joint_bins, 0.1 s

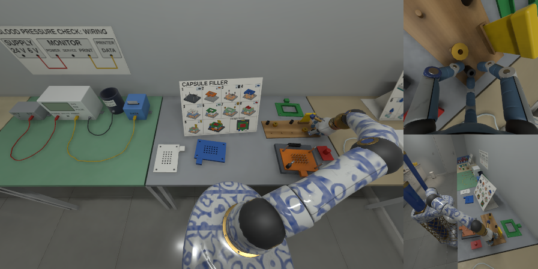R joints 69 70 37 59 -22 41 19, 544 -485 30, 42 -3 -91, 41 -89 22, 29, tips 0 -22 147, 19 11 146, -19 11 146. Torso joints 588. Base. Head 0 55. Camera 12 151 751, 57 0 -82, 0 -100 0

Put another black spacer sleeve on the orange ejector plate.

128 128 128 128 128 128 128 38 128 130 128 127 127 128 130 127 128 128 128 128 128 128 128
